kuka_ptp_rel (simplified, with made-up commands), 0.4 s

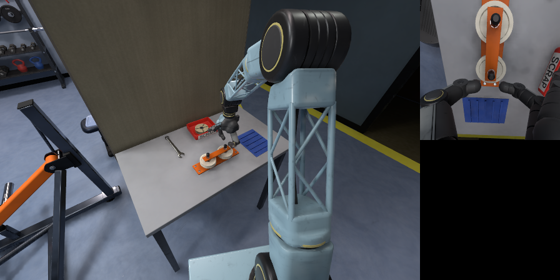R joints 5 30 7 106 -5 45 -22, 699 -5 112, 0 0 -100, 90 43 0, 34, tips 0 -30 158, 30 125 157, 0 28 160, -30 124 157. Torso joints 482. Camera 22 191 789, 72 -11 -69, -15 -99 0

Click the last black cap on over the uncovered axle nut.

PTP_REL {A1 6.11, A2 -6.12, A3 -0.25, A4 2.37, A5 1.15, A6 3.68, A7 -7.00}
GRIP(66.7)
SET_thumb({thumb_x 0.0, thumb_y -12.3, thumb_z 16.3})
SET_middle({middle_x 0.0, middle_y 13.6, middle_z 16.8})
